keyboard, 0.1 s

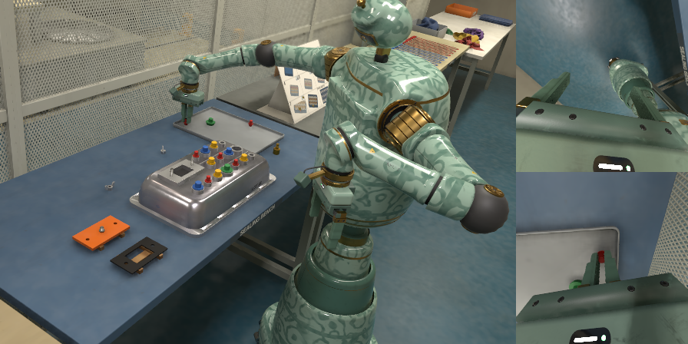R -159 812 1817, 0 100 0, -93 0 37, 11. L 240 628 928, 0 100 0, -22 0 98, 110. Base. Camera 839, 7 48 87, 99 -15 0

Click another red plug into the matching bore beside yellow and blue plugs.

R> x10
